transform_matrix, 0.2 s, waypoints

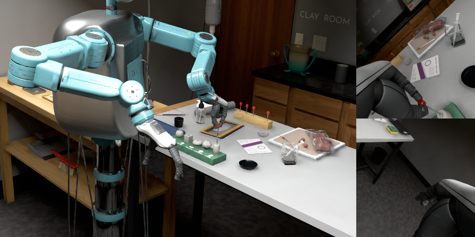R 323 -504 222, 0 1 -100, 91 -42 0, 96, tips 15 -12 123, 21 106 124, 4 106 125. L 420 68 148, 3 0 -100, -57 -82 -2, 2, tips 15 -35 124, 16 -59 125, 7 -44 72. Base. Camera 571 -1697 829, -16 92 -35, 98 19 4
right matrix: 0.420 0.908 0.000 0.323 0.907 -0.420 0.007 -0.504 0.006 -0.003 -1.000 0.222; gripper: 0.096; thumb: 0.015 -0.012 0.123; index: 0.021 0.106 0.124; middle: 0.004 0.106 0.125
left matrix: 0.820 -0.571 0.027 0.420 -0.571 -0.821 0.002 0.068 0.021 -0.017 -1.000 0.148; gripper: 0.002; thumb: 0.015 -0.035 0.124; index: 0.016 -0.059 0.125; middle: 0.007 -0.044 0.072
base: 0.000 0.000 0.000

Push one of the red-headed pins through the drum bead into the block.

left matrix: 0.820 -0.572 0.027 0.420 -0.572 -0.820 0.002 0.068 0.021 -0.017 -1.000 0.144; gripper: 0.000; thumb: 0.015 -0.037 0.124; index: 0.016 -0.058 0.126; middle: 0.006 -0.044 0.072
